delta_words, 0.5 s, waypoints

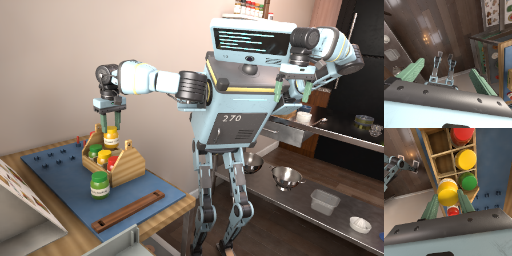R -285 373 932, 0 100 1, -67 0 -74, 45. L 377 198 910, 0 100 0, -96 0 -26, 110. Base. Camera 529, 3 35 94, 100 -8 0

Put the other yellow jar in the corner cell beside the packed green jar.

R left 2 down 47 away 1 tipaway 0 close 10 L right 0 B500500500
